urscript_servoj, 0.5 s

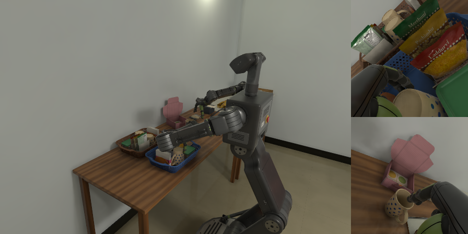R joints 86 62 -93 128 38 -92 97, 467 -288 232, 15 -9 -99, 86 -49 17, 94, tips 15 -9 124, 23 98 127, 6 103 125, -10 40 66, -21 39 59. L joints 64 31 -95 120 24 -89 91, 414 61 95, 1 4 -100, -100 2 -1, 60, tips 15 -10 124, 23 -84 126, 6 -86 125, -10 -43 56, -22 -41 51. Torso joints 464. Base. Camera -289 1166 830, 52 -78 -36, -83 -56 2
servoj([1.5086, 1.0889, -1.6311, 2.2414, 0.6641, -1.6018, 1.6931]) # right
rq_move(6) # right
set_thumb([0.015, -0.009, 0.124]) # right
set_index([0.023, 0.098, 0.127]) # right
set_middle([0.006, 0.103, 0.125]) # right
set_ring([-0.010, 0.040, 0.066]) # right
set_little([-0.021, 0.039, 0.059]) # right
servoj([1.1253, 0.5350, -1.6527, 2.0978, 0.4237, -1.5499, 1.5958]) # left
rq_move(95) # left
set_thumb([0.015, -0.010, 0.124]) # left
set_index([0.023, -0.084, 0.126]) # left
set_middle([0.006, -0.086, 0.125]) # left
set_ring([-0.010, -0.043, 0.056]) # left
set_little([-0.022, -0.041, 0.051]) # left
set_torso([0.464])
set_base([0.000, 0.000, 0.0000])

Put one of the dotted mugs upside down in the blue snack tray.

servoj([1.5089, 1.0898, -1.6307, 2.2434, 0.6641, -1.6027, 1.6937]) # right
set_index([0.024, 0.102, 0.125]) # right
set_middle([0.006, 0.102, 0.125]) # right
set_ring([-0.010, 0.040, 0.067]) # right
servoj([1.1198, 0.5339, -1.6582, 2.0952, 0.4170, -1.5497, 1.6009]) # left
rq_move(48) # left
set_thumb([0.015, 0.000, 0.124]) # left
set_index([0.024, -0.093, 0.125]) # left
set_middle([0.006, -0.095, 0.125]) # left
set_ring([-0.010, -0.041, 0.059]) # left
set_little([-0.022, -0.040, 0.055]) # left
set_base([0.000, 0.000, -0.0002])
